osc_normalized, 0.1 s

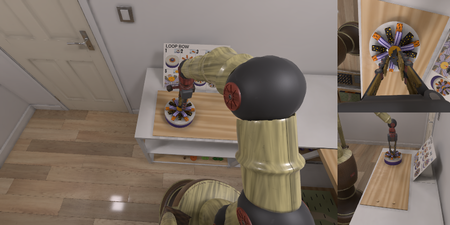R 513 299 129, 0 0 -100, 87 49 0, 28. Base. Camera 40 218 851, 47 17 -86, 34 -94 0

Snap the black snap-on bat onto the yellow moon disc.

[-0.001, 0.022, -0.010, 0.012, -0.010, -0.089, 0.67, 0.000, 0.000, 0.000]
